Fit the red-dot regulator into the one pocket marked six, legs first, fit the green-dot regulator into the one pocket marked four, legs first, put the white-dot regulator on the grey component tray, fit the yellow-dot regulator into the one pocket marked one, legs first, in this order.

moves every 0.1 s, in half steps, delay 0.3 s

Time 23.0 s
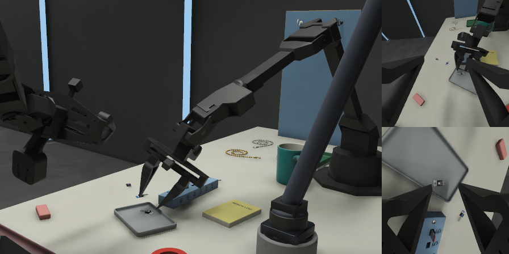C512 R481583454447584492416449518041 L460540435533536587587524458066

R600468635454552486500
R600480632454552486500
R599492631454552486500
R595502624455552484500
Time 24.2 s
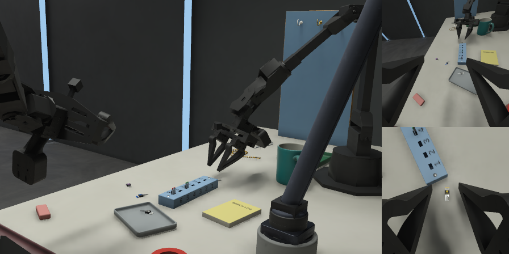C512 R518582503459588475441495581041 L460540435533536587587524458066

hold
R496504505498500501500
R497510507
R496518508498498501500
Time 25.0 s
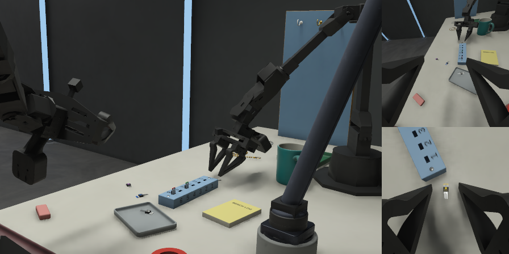C512 R518586504460588474441497580041 L460540435533536587587524458066

hold
hold
hold
R496500501499500503467
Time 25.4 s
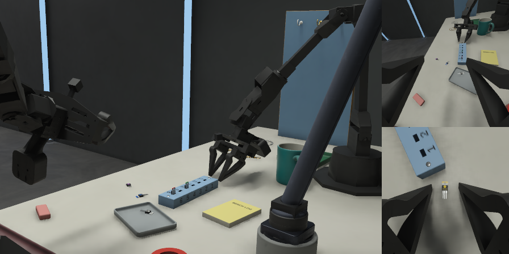C512 R518589504461588473440497580041 L460540435533536587587524458066

R498504497
hold
hold
hold
hold
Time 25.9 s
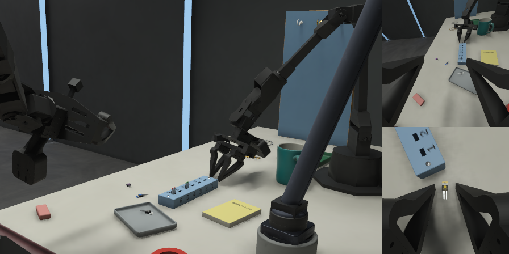C512 R518590504461588473440497580027 L460540435533536587587524458066

R498498497499498503497
hold
hold
hold
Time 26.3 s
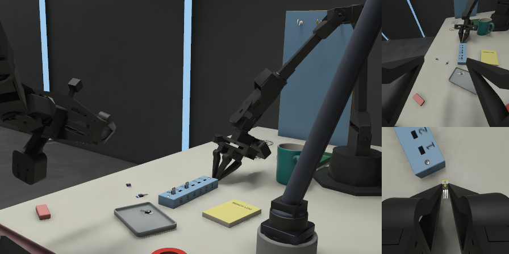C512 R518590504460588473440498580009 L460540435533536587587524458066

hold
R497496499501500502500
hold
hold
R492472506501490504500
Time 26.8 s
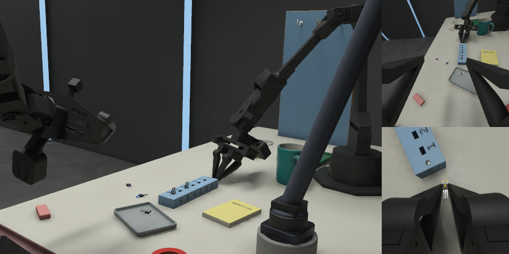C512 R518590503460588473440497580009 L460540435533536587587524458066

R487452513503478508500
R493448522502454506500
R496454529501432504500
R504468531500416500500
R509480530501408497500
R509488528501408497500
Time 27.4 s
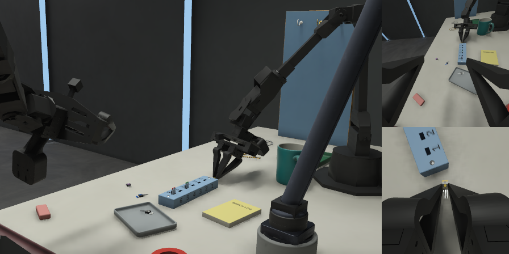C512 R519588504464588469431497573009 L460540435533536587587524458066

R507492524501410497500
R506498523501420497500
R502502518501432497500
R499504513500450500500
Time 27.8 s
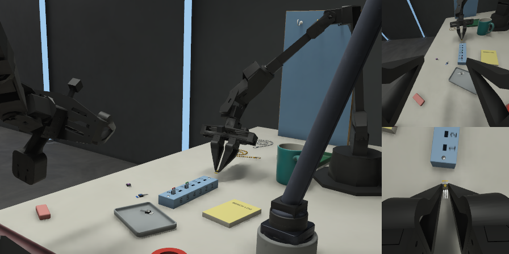C512 R521585508484588456405498532009 L460540435533536587587524458066

R496506505501464502500
hold
hold
hold
